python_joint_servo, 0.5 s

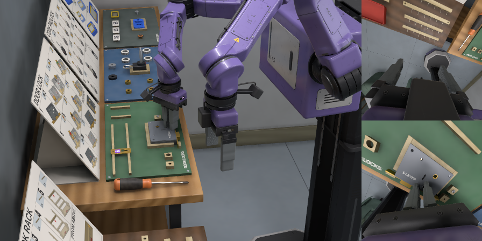R joints 88 40 80 112 -66 -96 -113, 435 -107 32, 0 0 -100, 58 -82 0, 14. L joints 158 -15 -34 106 48 -77 -19, 446 381 243, 0 0 -100, 0 -100 0, 94. Torso joints 746. Base. Camera 818 1435 993, -22 -83 -51, -96 27 -1
right.servo_j([1.543, 0.702, 1.391, 1.960, -1.155, -1.679, -1.980])
right.gripper.move(0.014)
left.servo_j([2.762, -0.265, -0.591, 1.857, 0.845, -1.345, -0.327])
left.gripper.move(0.094)
torso.move(0.746)
base.move(0.000, 0.000, 0.000)

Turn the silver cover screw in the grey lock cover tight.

right.servo_j([1.465, 0.710, 1.472, 1.962, -1.173, -1.748, -2.735])
left.servo_j([2.761, -0.265, -0.590, 1.857, 0.845, -1.342, -0.329])
